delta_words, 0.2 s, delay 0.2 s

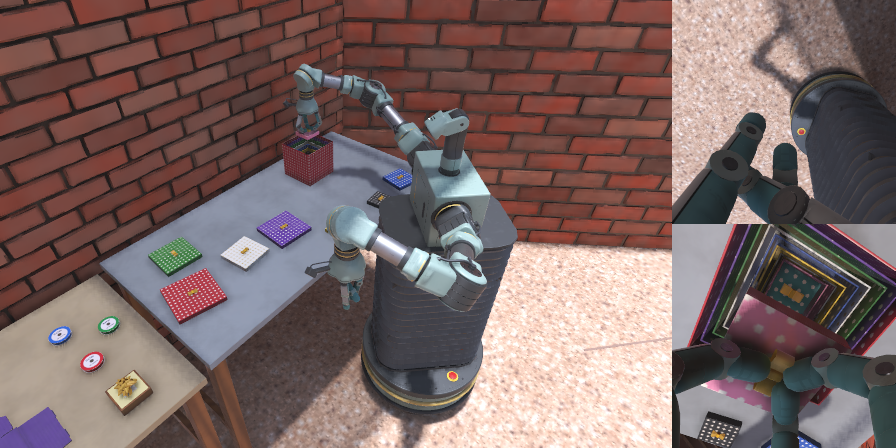R -126 893 1693, 0 100 -1, 66 0 76, 8, tips 0 -18 132, 6 5 132, -8 6 131. L 20 851 731, 0 100 0, -76 0 66, 32, tips 0 -34 130, 16 -14 157, -15 -7 155. Base. Camera 1936, 0 64 77, 100 1 0

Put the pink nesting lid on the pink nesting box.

R down 103 away 20 ccw 1 close 8t500506497i495495495m504497497 L away 1 open 1t500500500i500500500m500500500 B500500500
